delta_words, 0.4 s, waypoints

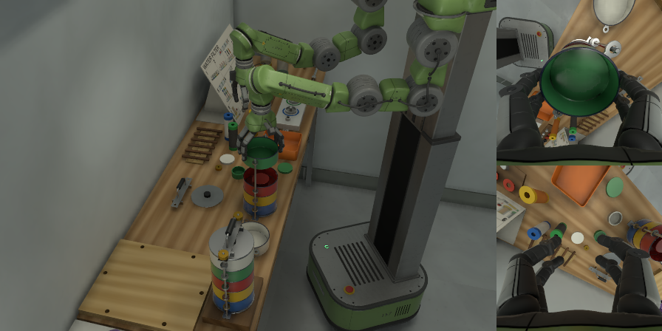R -19 973 1548, 0 100 0, 38 0 -92, 53, tips 18 -34 147, 18 35 147, -18 35 146, -18 -34 147. L 32 978 1275, 0 100 0, -94 0 -35, 106, tips 18 62 147, 18 -60 147, -18 -59 147, -18 61 147. Base. Camera 1224, 0 63 77, 100 1 0

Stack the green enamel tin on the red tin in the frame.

R right 0 close 1t500500500i500500500m500501500r500499500 L down 21 close 15t499492501i501514502m501515502r501485502 B500500500
